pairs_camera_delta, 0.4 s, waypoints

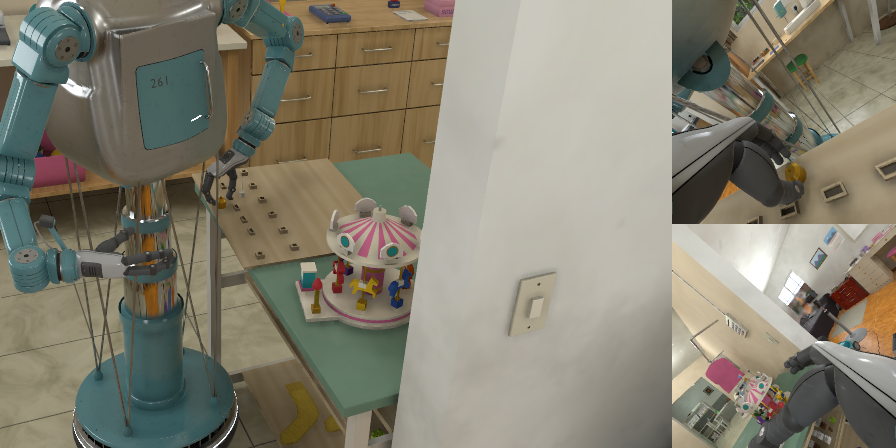R -366 38 1576, 66 -39 65, 75 39 -53, 96, tips 15 -12 123, 21 106 124, 4 106 125. L -311 -75 2187, -7 86 50, 80 -25 54, 36, tips 15 -22 124, 21 -74 125, 4 -74 125. Base. Camera 1084, 7 -87 -50

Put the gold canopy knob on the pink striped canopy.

R: position x=+0 y=+0 z=+0 thumb thumb_x=-1 thumb_y=+0 thumb_z=+0 index index_x=+1 index_y=+1 index_z=+0 middle middle_x=+0 middle_y=+0 middle_z=+0 | L: position x=-1 y=+12 z=+6 rotation rx=+0.0 ry=+0.0 rz=+0.0 grip=+1 thumb thumb_x=+0 thumb_y=+2 thumb_z=+0 index index_x=+0 index_y=+1 index_z=+0 middle middle_x=+0 middle_y=+1 middle_z=+0 | base forward=+0 left=+0 turn_left=+0.0
